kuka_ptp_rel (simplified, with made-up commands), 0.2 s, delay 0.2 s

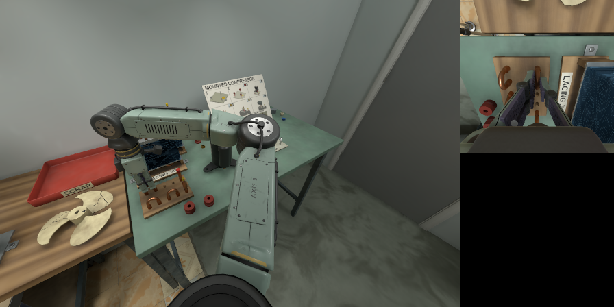R joints 27 107 -81 107 109 -93 -32, 632 223 56, 0 0 -100, 92 39 0, 9. Torso joints 592. Base. Head -9 39. Camera 241 -13 483, 77 -12 -63, -15 -99 0

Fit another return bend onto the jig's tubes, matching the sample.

PTP_REL {A1 -0.56, A2 2.12, A3 2.81, A4 -3.99, A5 2.41, A6 -3.38, A7 -1.95}
GRIP(6.0)
